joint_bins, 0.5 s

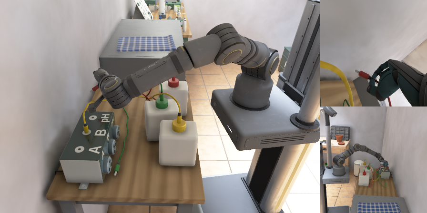R joints -37 57 -34 68 -52 74 102, 605 -36 179, 4 -66 -75, 35 -69 63, 0, tips 15 33 90, 16 48 91, 5 38 53. Torso joints 530. Base. Camera 522 714 591, -13 -81 -57, -99 15 1

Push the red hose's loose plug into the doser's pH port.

115 100 128 163 100 98 76 0 128 128 128 128 128 128 128 128 128 128 128 128 128
